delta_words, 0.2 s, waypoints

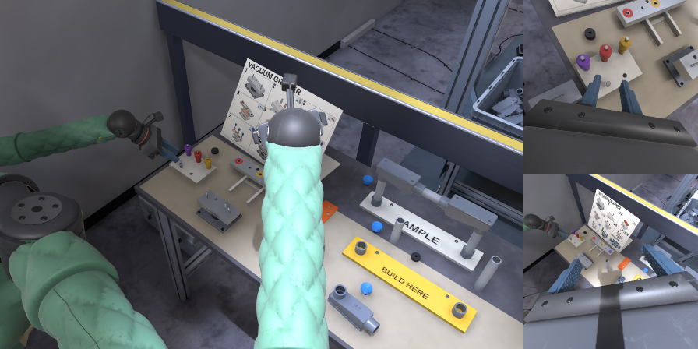R 54 607 718, 1 59 81, 96 -23 15, 110. L -292 1076 1122, 67 74 11, 17 0 -99, 34. Camera 1153, 0 72 69, 100 0 0

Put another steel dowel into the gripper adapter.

R tipaway 0 L down 12 near 1 tipaway 0
